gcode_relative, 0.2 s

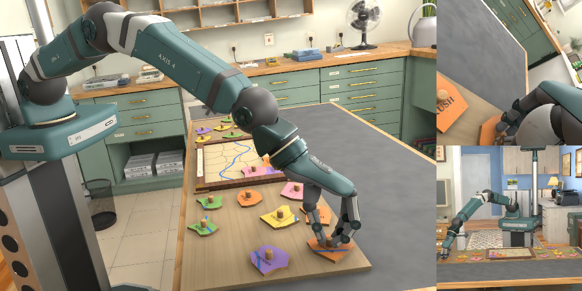R 791 -210 32, 0 -22 -98, 100 0 0, 5, tips 15 35 125, 23 55 126, 6 56 125. Camera 814 -698 377, -35 87 -34, 94 33 -12

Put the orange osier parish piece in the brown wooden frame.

G91 G1 X0.0 Y0.3 Z10.4 A0.0 B0.0 C0.0 S0.0
